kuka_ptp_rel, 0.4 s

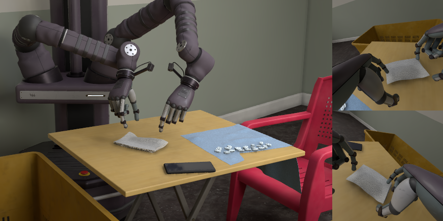R joints -17 78 48 92 -108 81 137, 549 283 69, 5 22 -97, 91 -42 -5, 42, tips 15 2 139, 15 83 140, 7 35 80, -9 32 70, -22 32 62. L joints 48 37 31 85 1 42 -43, 590 404 70, -18 -32 -93, -94 33 7, 42, tips 15 -1 140, 15 -82 141, 7 -35 79, -9 -33 70, -23 -32 63. Torso joints 230. Camera 2419 403 613, -97 0 -26, 0 100 1

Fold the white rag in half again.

R: PTP_REL {A1 -0.03, A2 2.20, A3 3.37, A4 -12.48, A5 10.57, A6 -1.42, A7 -23.65}
L: PTP_REL {A1 -3.22, A2 -5.67, A3 -5.74, A4 8.05, A5 2.15, A6 -10.81, A7 10.85}
